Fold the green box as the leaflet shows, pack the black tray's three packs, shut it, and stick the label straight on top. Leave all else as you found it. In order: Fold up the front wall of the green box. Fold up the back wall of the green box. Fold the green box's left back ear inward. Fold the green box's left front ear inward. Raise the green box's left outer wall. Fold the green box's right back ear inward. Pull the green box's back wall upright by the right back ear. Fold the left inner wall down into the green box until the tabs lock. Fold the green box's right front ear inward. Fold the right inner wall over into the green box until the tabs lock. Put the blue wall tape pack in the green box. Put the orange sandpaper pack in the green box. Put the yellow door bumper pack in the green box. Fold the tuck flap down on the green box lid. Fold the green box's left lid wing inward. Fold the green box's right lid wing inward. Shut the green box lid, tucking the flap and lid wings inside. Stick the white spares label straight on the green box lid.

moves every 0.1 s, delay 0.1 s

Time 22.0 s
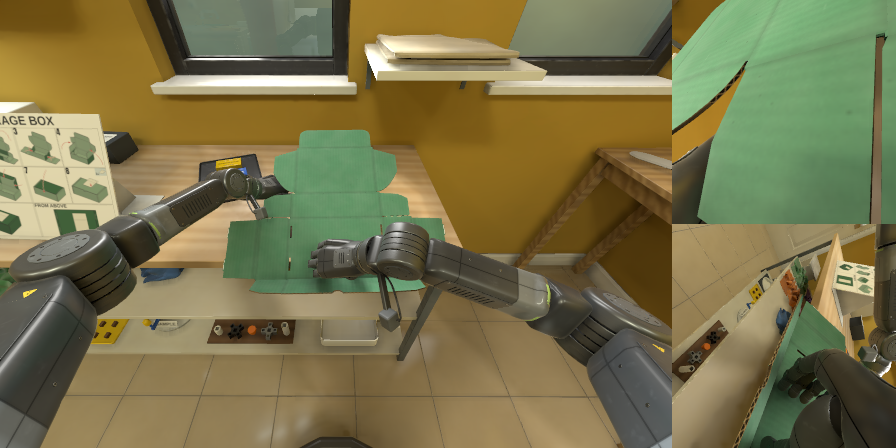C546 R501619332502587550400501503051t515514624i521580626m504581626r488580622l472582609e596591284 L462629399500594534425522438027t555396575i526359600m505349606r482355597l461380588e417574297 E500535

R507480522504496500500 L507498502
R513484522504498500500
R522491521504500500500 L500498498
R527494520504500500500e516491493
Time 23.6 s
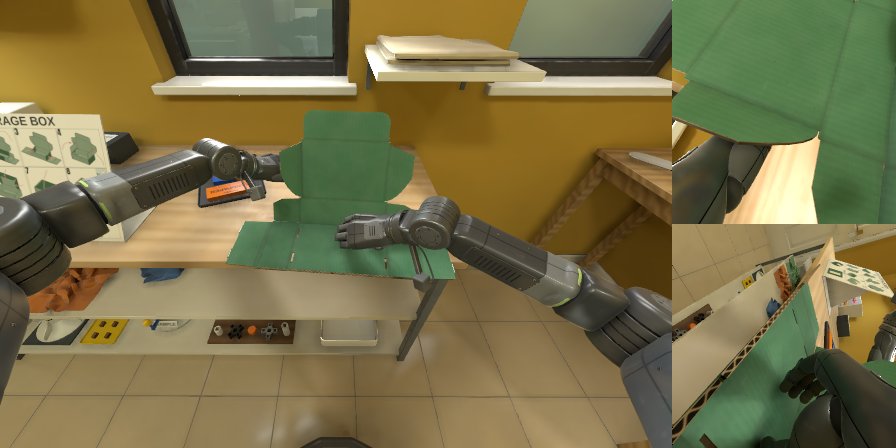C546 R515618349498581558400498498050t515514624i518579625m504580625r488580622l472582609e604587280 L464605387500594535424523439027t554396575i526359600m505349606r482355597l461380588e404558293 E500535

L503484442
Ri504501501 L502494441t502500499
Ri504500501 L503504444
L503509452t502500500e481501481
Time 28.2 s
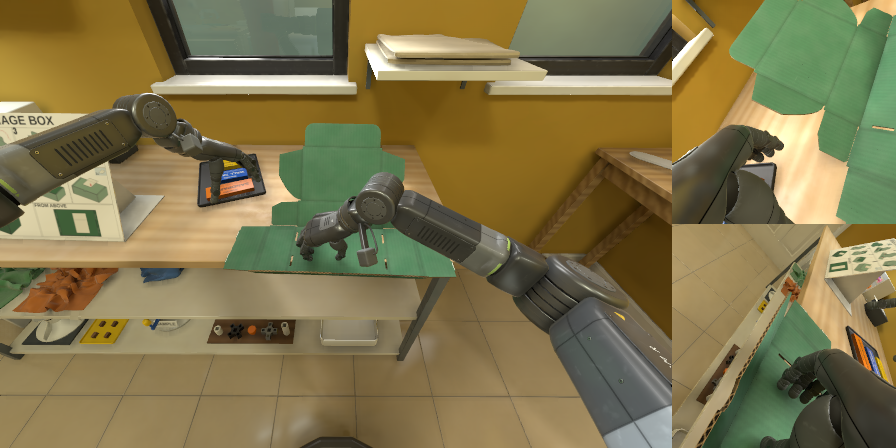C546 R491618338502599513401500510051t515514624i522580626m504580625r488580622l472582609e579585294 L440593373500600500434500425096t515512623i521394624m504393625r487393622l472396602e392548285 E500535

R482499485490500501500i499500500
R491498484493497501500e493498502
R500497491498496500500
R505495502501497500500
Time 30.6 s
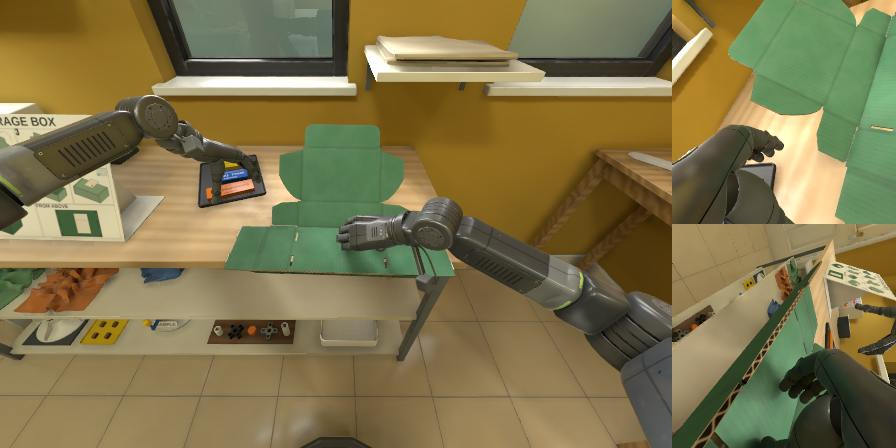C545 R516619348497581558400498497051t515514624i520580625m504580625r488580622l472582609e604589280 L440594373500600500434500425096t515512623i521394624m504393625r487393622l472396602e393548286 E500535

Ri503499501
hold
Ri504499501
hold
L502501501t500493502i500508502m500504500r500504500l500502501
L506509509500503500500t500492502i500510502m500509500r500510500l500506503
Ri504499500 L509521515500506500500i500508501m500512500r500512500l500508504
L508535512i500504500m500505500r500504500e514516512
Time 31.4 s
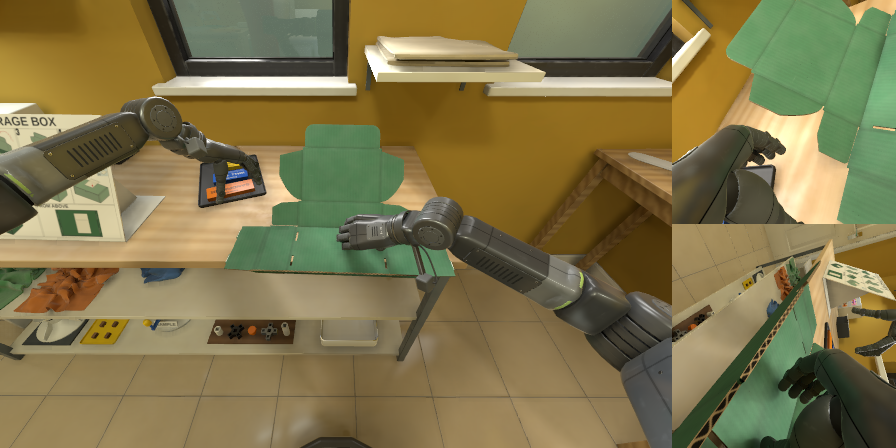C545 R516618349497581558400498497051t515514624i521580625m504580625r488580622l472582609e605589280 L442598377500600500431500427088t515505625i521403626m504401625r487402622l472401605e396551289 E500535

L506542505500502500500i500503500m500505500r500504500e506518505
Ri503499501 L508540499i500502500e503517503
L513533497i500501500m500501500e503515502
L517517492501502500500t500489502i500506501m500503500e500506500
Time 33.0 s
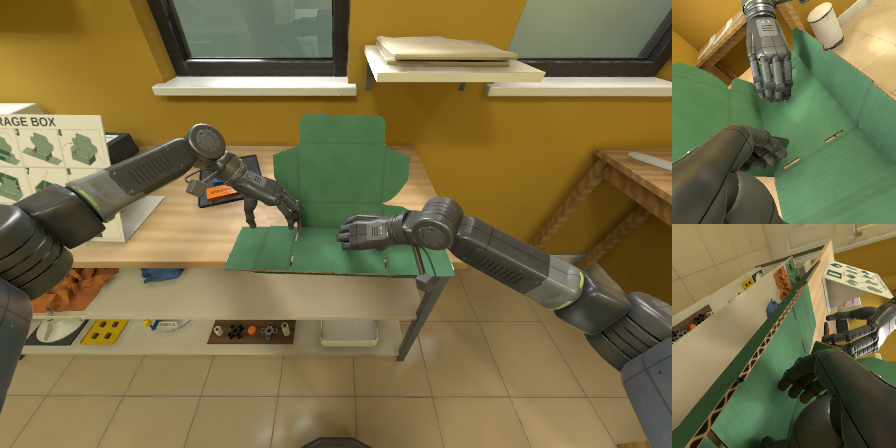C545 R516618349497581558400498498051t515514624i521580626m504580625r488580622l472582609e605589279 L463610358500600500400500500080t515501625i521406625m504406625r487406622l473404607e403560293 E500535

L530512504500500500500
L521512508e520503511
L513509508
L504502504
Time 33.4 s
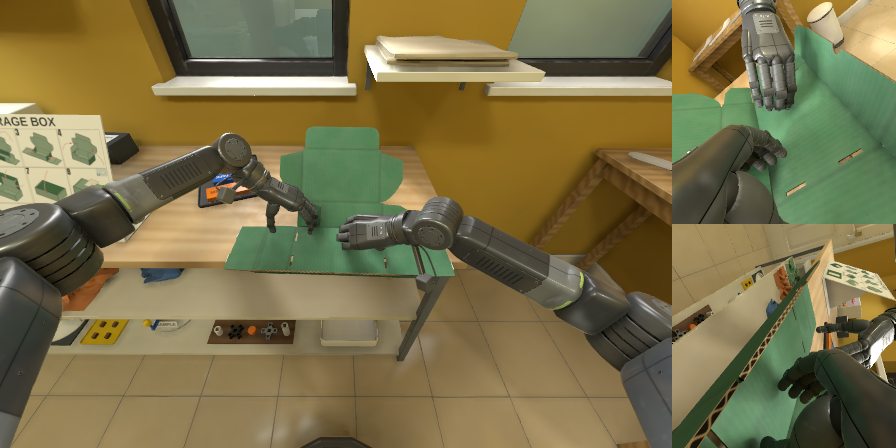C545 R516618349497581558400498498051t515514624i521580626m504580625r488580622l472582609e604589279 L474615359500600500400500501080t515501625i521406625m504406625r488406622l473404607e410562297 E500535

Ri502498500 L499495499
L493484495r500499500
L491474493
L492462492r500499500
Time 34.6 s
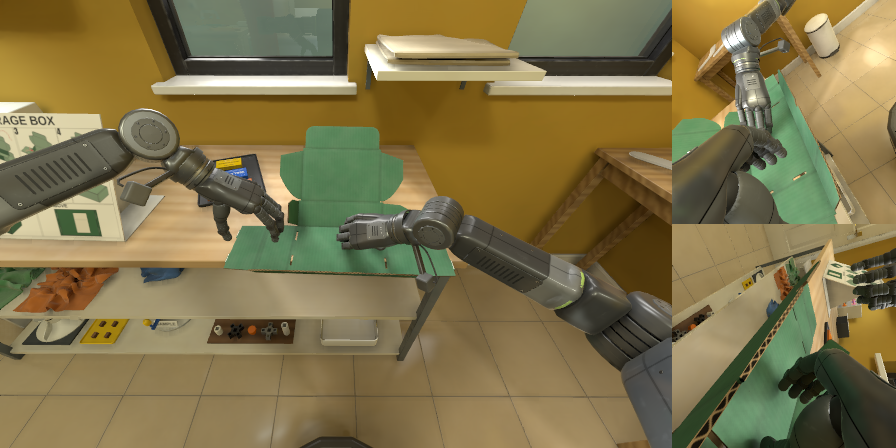C545 R517618349497581558400498498051t515514624i521580625m504580625r488580622l472582609e605589279 L456593327500600501400500498080t515501625i521406625m504406625r488405622l473404607e380552273 E500535

L472501440e466505446
L478499453499499500500
L485500467499499500500
L493500484
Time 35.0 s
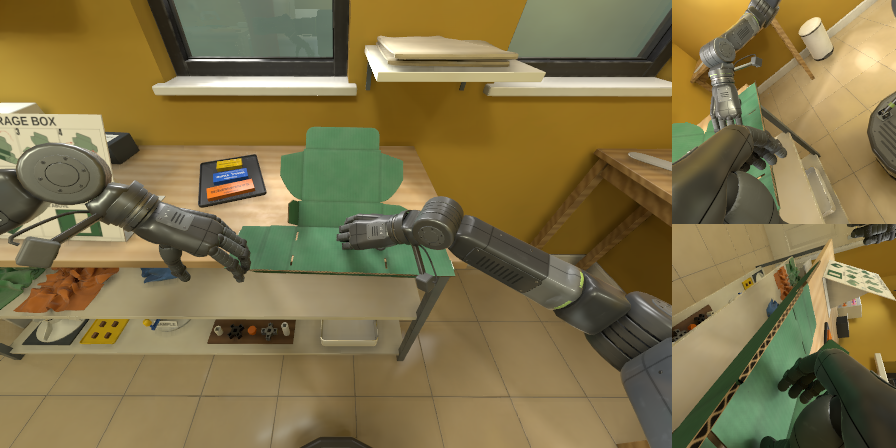C545 R517618349497581558400498498050t515514624i521579626m504580625r488580622l472582609e605589280 L446593307500600501400500496080t515501625i521406625m504406625r488405622l473404607e369554255 E500535

hold
hold
hold
hold
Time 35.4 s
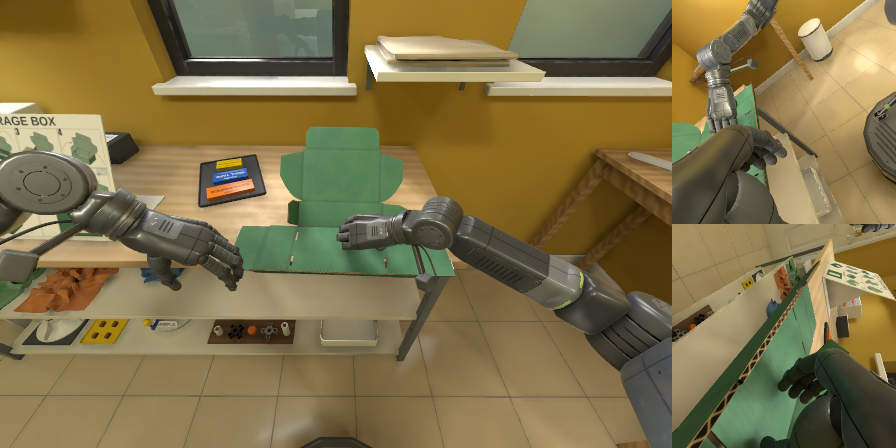C545 R516618349497581558400498498050t515514624i521579626m504580625r488580622l472582609e605589280 L445593306500600500400500495080t515501625i521406625m504406625r488405622l473404607e368554253 E500535

hold
Ri503499500 L501500501
hold
hold
hold
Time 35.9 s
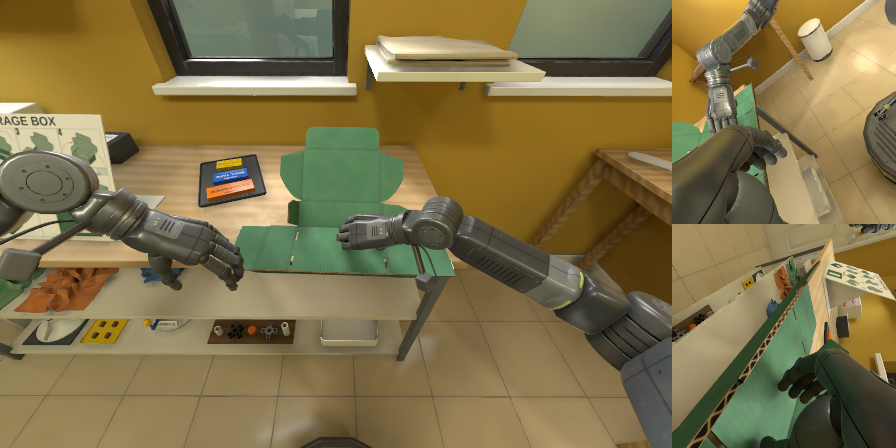C545 R516618349497581558400498498051t515514624i521580625m504580625r488580622l472582609e605589280 L446594306500600500400500495080t515501625i521406625m504406625r488405622l473404607e368554253 E500535

L502516502
L503533503
L503545503
L502543503
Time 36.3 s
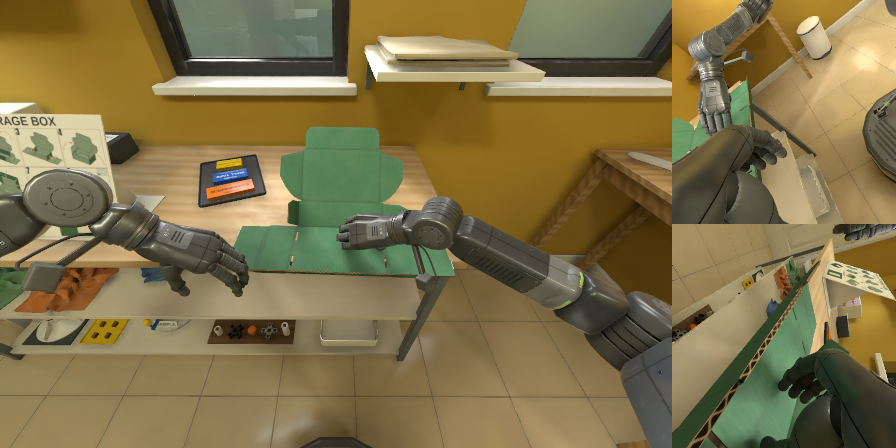C545 R516618349497581558400498498051t515514624i521580625m504580625r488580622l472582609e605589280 L446604307500600500400500495080t515501625i521406625m504406625r488405622l473404607e369557254 E500535

L499533508
L497520516e505502511
Ri504499500 L495505525
L495495531501501500500
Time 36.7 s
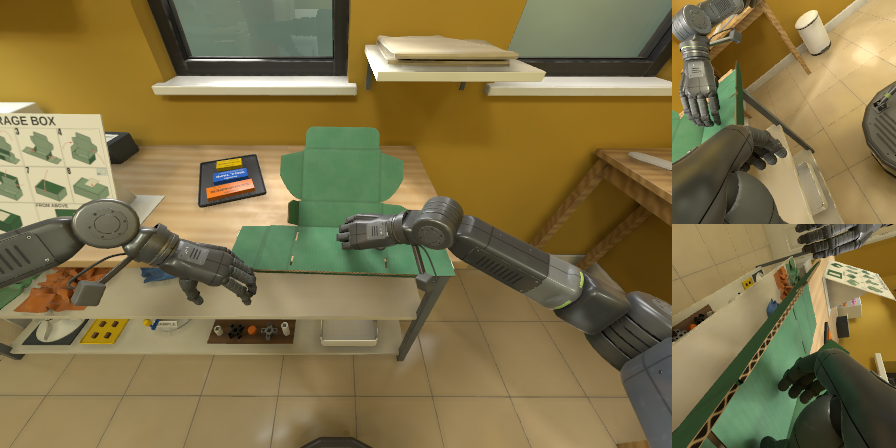C545 R516618349497581558400498498051t515514624i521580625m504580625r488580622l472582609e605589280 L445614313500600500400500496080t515501625i521406625m504406625r488405622l473404607e370559258 E500535

L500491533501502500500
L506492534500502500500
L514494532500502501500
Ri503499501 L519495531500502501500l498500500
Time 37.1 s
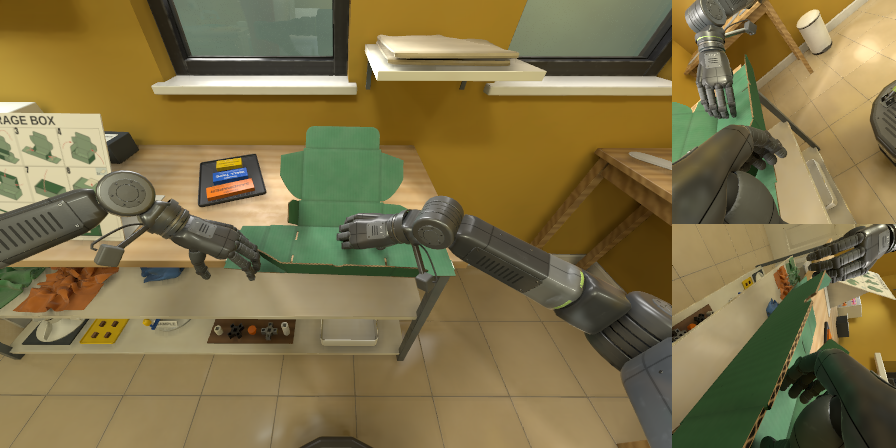C545 R517618349497581558400498498051t515514624i521580625m504580625r488580622l472582609e605589280 L446611324501600500400501498080t515501625i521406625m504406625r488405622l473404607e374559265 E500535

L524495529
L526496527500501500500l499500500e524497529
L528498523500501500500e523497525
L531500519501501500500e524498525
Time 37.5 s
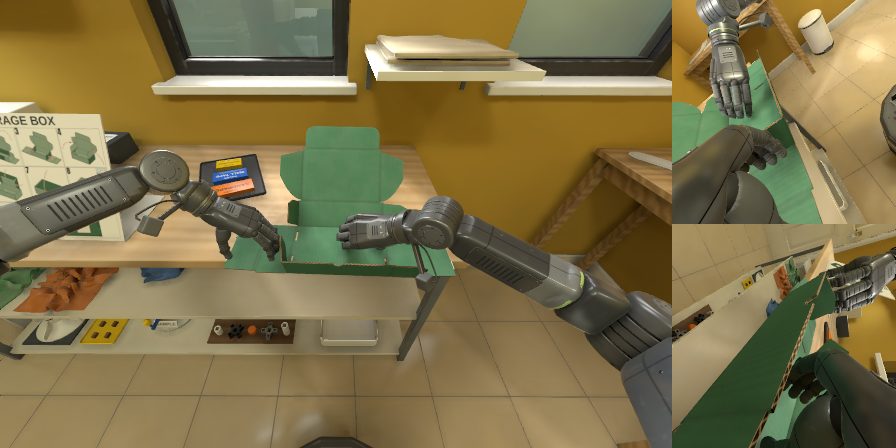C545 R516618349497581558400498498051t515514624i521580625m504580625r488580622l472582609e605589280 L456610337500600499400500500079t515501625i521406625m504407625r488405622l472404607e386559280 E500535

Ri502499500 L533503511e521501520
L533504504e518501516
L531507495
L526510488
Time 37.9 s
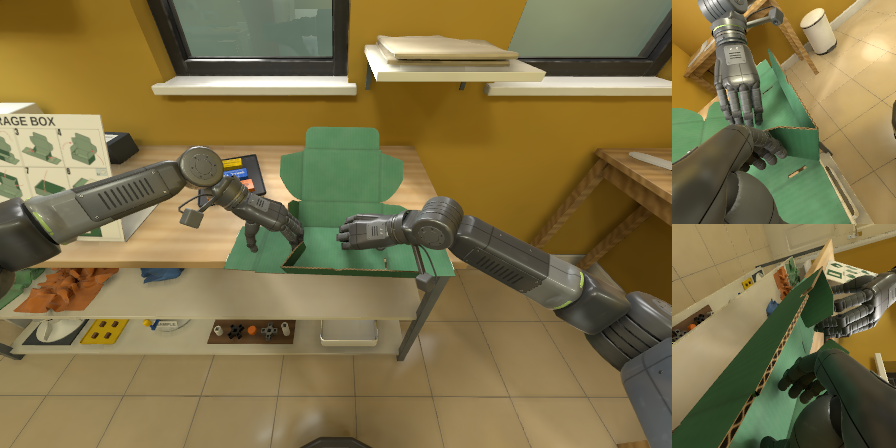C545 R516618349497581558400498498051t515514624i521580625m504580625r488580622l472582609e604589279 L469612339500600500400500501079t515501625i521407626m504406625r488405622l472405607e393559286 E500535

L518509487
L510505490i500498500
L502499496
Ri503498501 L498492501
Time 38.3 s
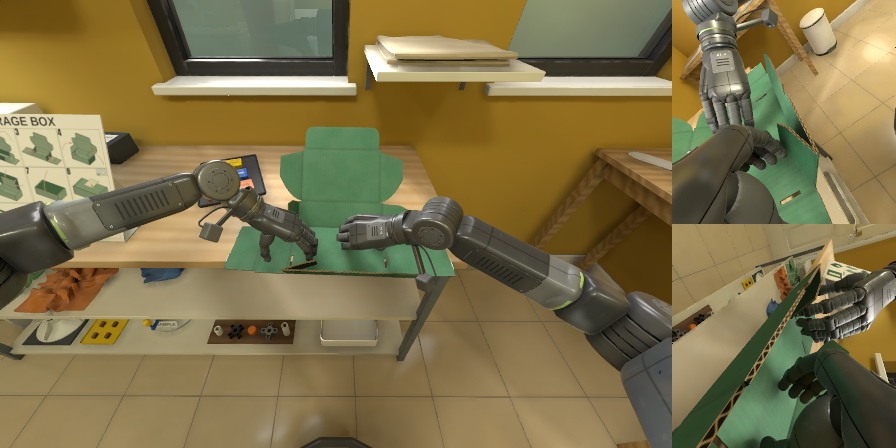C545 R516618349497581558400498498051t515514624i521580625m504580625r488580622l472582609e604589279 L474615336500600500400500501080t515501625i521407626m504406625r488405622l472405607e394560287 E500535

L494481507i500499500
L492472510
L491462509500499499500e499483499
L490456505500497497500e494482495
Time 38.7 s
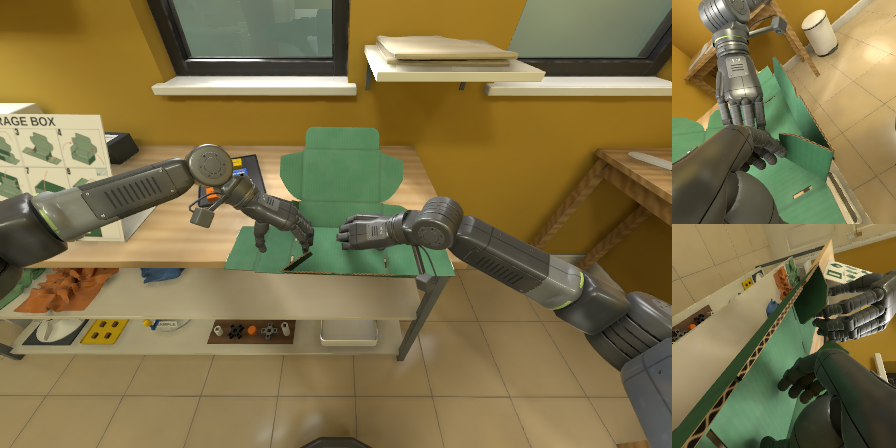C545 R516618349497581558400498498051t515514624i521580626m504580625r488580622l472582609e604589279 L471605339501600500400501500080t515501625i521405626m504406625r488405622l472405607e393556287 E500535

L480461501502490491500i500501500e478491481
L469475499504482484500e461504462
L457488498506475478500
L454495497506473476500
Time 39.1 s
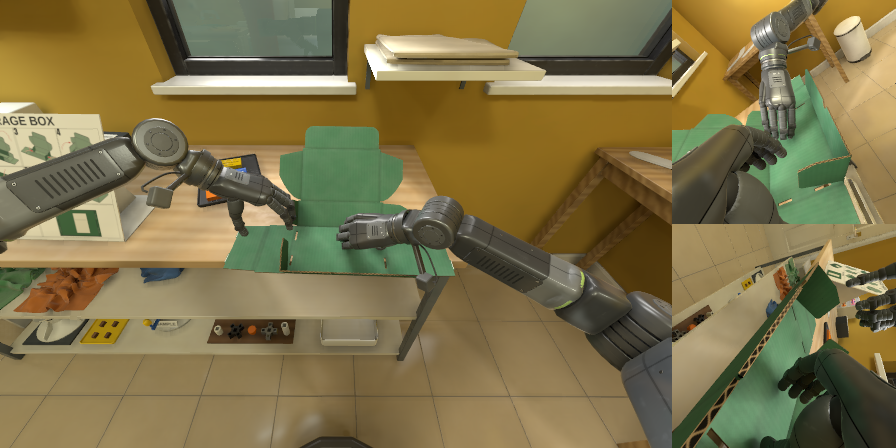C545 R516618349497581558400498498051t515514624i521580626m504580625r488580622l472582609e604589279 L461593340519598507404520480080t515501625i521406626m504406625r488405622l472405607e380556274 E500535

Ri502498500 L461500496505476479500
L473500497503483485500
L488500499502491492500
hold
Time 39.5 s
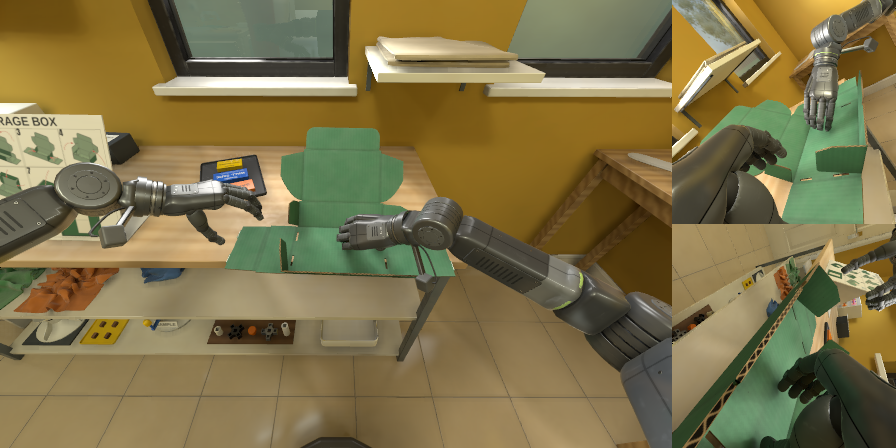C545 R517618349497581558400498498050t515514624i521579625m504580625r488580622l472582609e605589280 L449593339537591520419542458080t515501625i521406626m504406625r488405622l472405607e370561257 E500535

hold
L501499500
hold
L500502497501499499500
Ri503499500 L498507494504497496500
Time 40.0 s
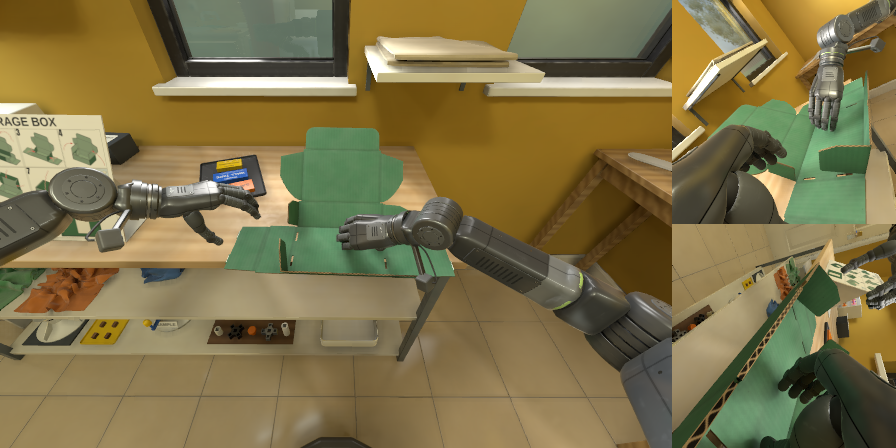C545 R516618349497581558400498498051t515514624i521580625m504580625r488580622l472582609e605589280 L449593339538591520420543458080t515501625i521406626m504406625r488405622l472405607e370561257 E500535

L496512490506495493500
L495513489507494492500
L495513489508494492500
L496513489508494493500
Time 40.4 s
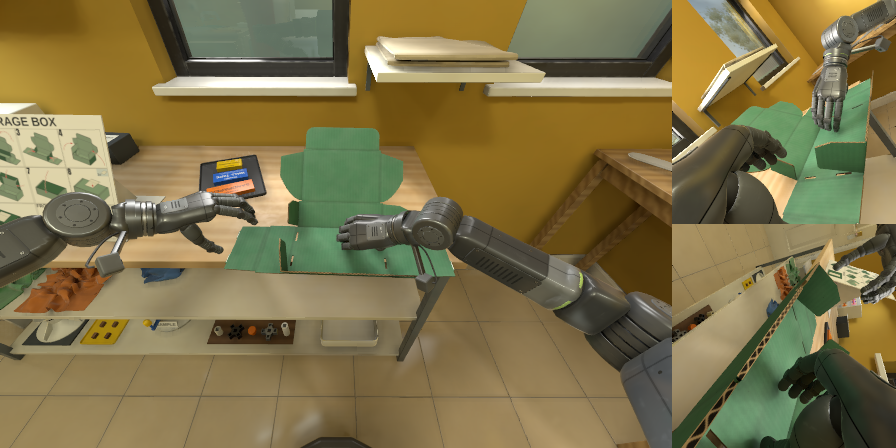C545 R517618349497581558400498498051t515514624i521580625m504580625r488580622l472582609e605589280 L448597337543586528426552457080t515501625i521406626m504406625r488405622l472405607e367564250 E500535

L495514490507494493500
Ri503499501 L495513490507494493500
L498512491506495494500
L501509493505497495500
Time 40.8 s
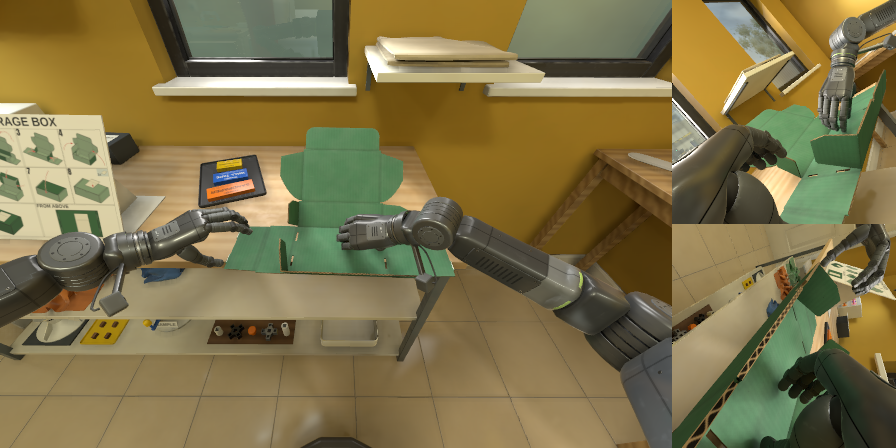C545 R517618349497581558400498498051t515514624i521580625m504580625r488580622l472582609e605589280 L446602333549577540436563457080t515501625i521406626m504406625r488405622l472405607e365567241 E500535

L501507495504498496500
L497507496503497497500
L497506495503497497500
L499506495503497496500
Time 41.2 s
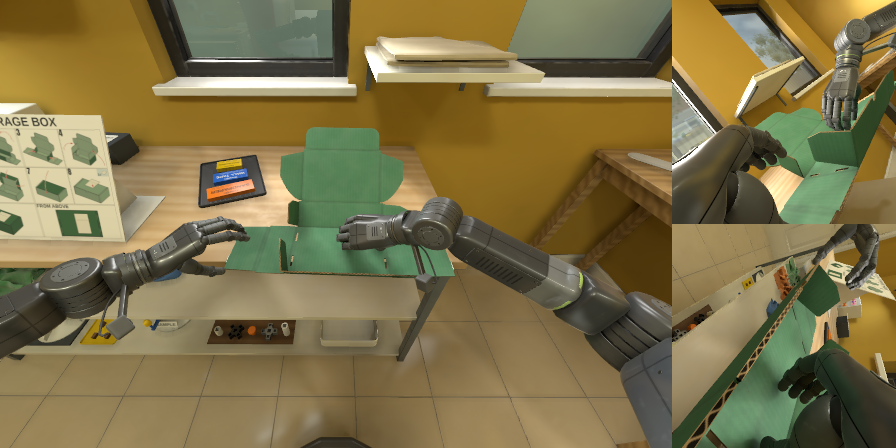C545 R517618349497581558400498498051t515514624i521580626m504580625r488580622l472582609e605589280 L445606331551571548442570458080t515501625i521406626m504406625r488405622l472405607e365576234 E500535

L499506495503497496500
L498506496503497497500
L498506496503497497500
L498506495504497497500
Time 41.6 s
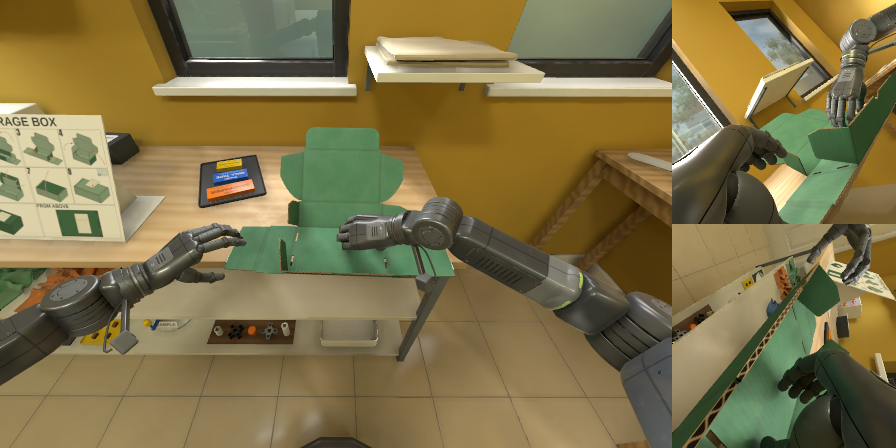C545 R517618349497581558400498498051t515514624i521580626m504580625r488580622l472582609e605589280 L444608329553567552447574459080t515501625i521406626m504406625r488405622l472405607e366582230 E500535

L497507495504497497500
L498506496503497497500
L499506496503498496500
L499506496503497496500e511524485
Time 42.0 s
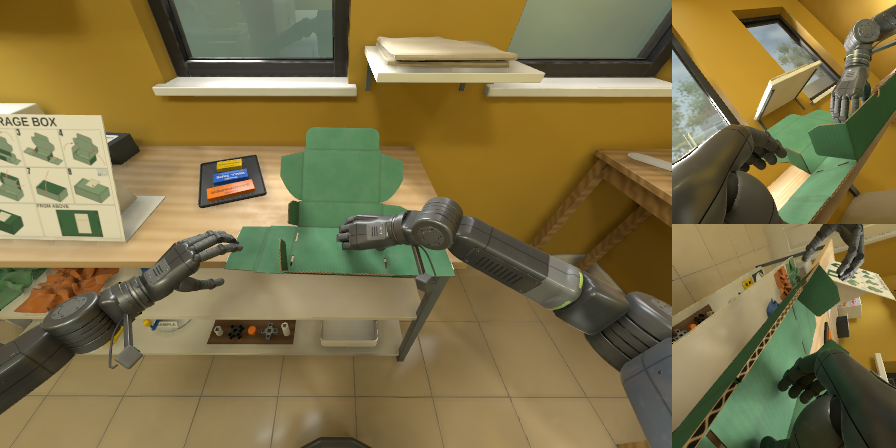C545 R517618349497581558400498498051t515514624i521580626m504580625r488580622l472582609e605589280 L443610328553561558453579461080t515501625i521406626m504406625r488405622l472405607e370593223 E500535

L498507496503497497500e512524485
L499506496503497497500
Ri503500500 L499505496503498497500
L497510493505496495500
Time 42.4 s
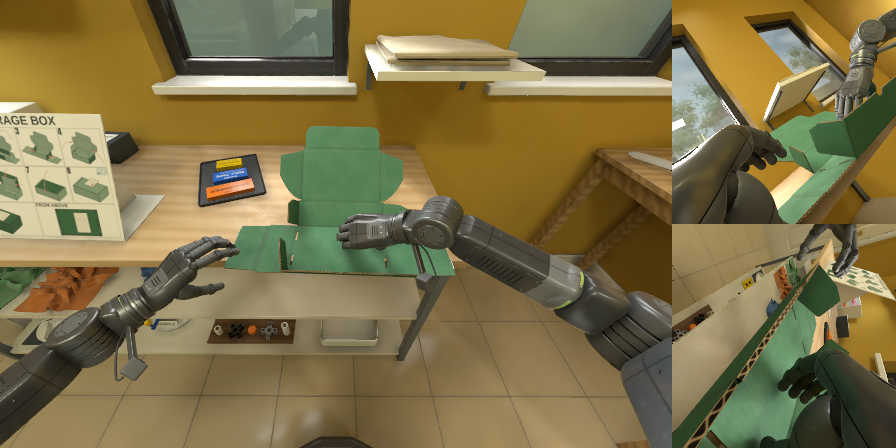C545 R517618349497581558400498498051t515514624i521580626m504580625r488580622l472582609e605589280 L442612326554556563458583463080t515501625i521406626m504406625r488405622l472405607e375601217 E500535

L494521487510492490500e543548464
L492532480514488485500e569563454
L492539480516486484500e582560459
L497546488512489487500e582550479
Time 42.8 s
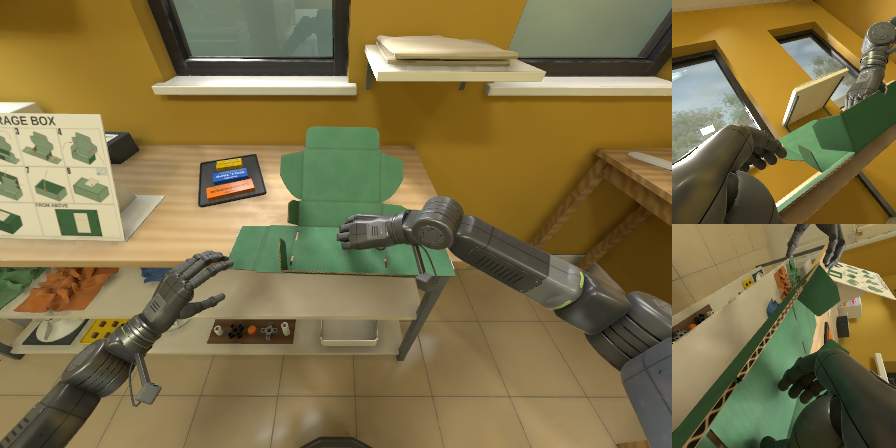C545 R517618349497581558400498498051t515514624i521580625m504580625r488580622l472582609e605589280 L439619321554541574472591469080t515501625i521406626m504406625r488405622l472405607e389616206 E500535

L503549499508493492500e572539500
L506541512504497496500e553529518
L506526522e534519527
Ri503498500 L504512528e520512530
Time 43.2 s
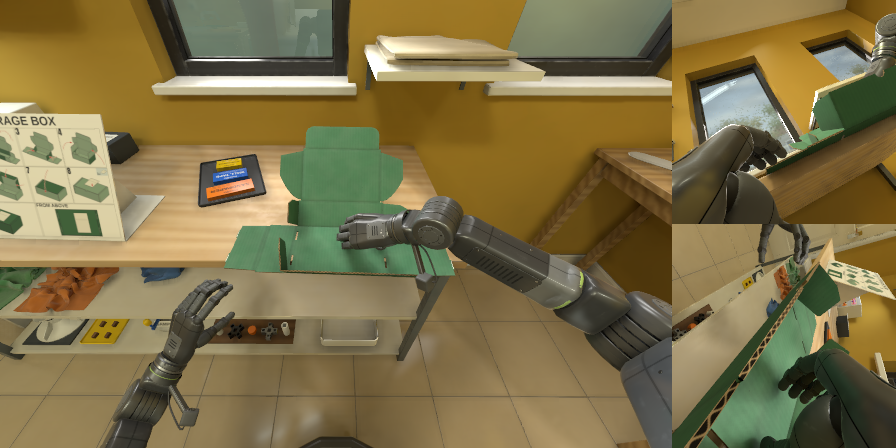C545 R516618349497581559400498498051t515514624i521580625m504580625r488580622l472582609e604589280 L439636320549524584488597480080t515501625i521406626m504406625r488405622l472405607e418633203 E500535

L502503526e513508527
L500496519499501501500e506504518
L499488510497503502500e498501508
Ri503498501 L497475505494507504500
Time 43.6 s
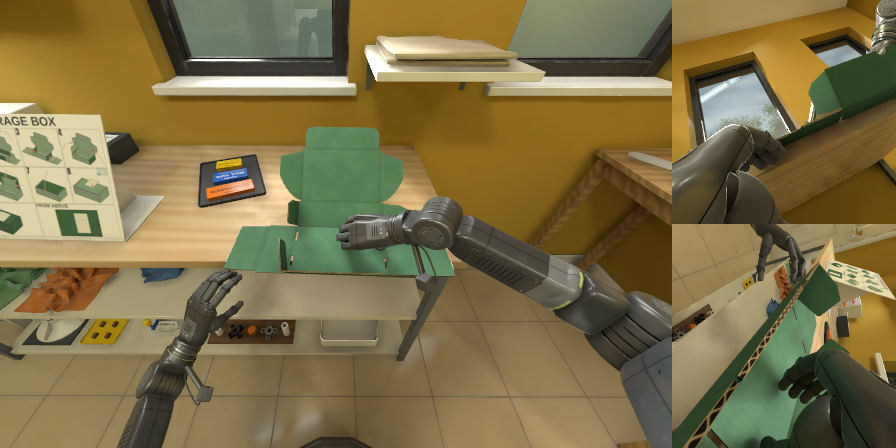C545 R516618349497581558400498498051t515514624i521580625m504580625r488580622l472582609e604589280 L440639330549524584488597480080t515501625i521406626m504406625r488405622l472405607e424637213 E500535

L495465504491512507500
L494460507486519512500
L496462511482523517500
L499461512480524520500
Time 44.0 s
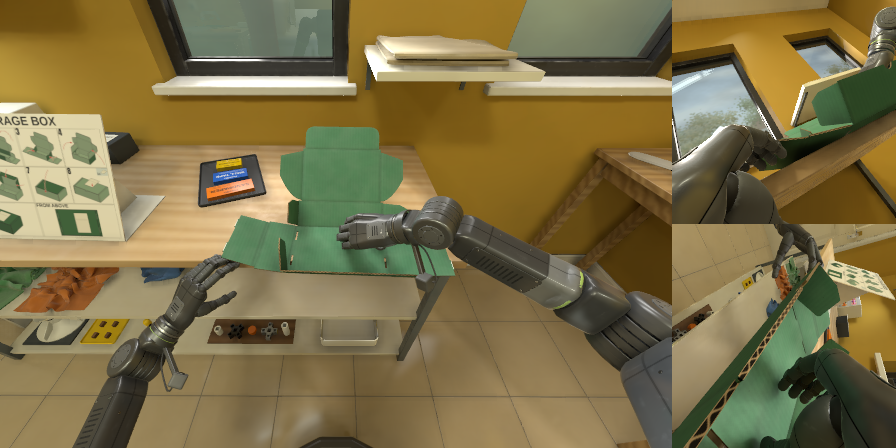C545 R516618349497581559400498498051t515514624i521580626m504580625r488580622l472582609e604589280 L439628331559538571475592471079t515501625i521406626m504407625r488406622l472405607e407631216 E500535

Ri503498500 L505461510480520521500e427426547
L513458507482514521500e444425545
L520459505485509520500e463434541
L528461504488508517500
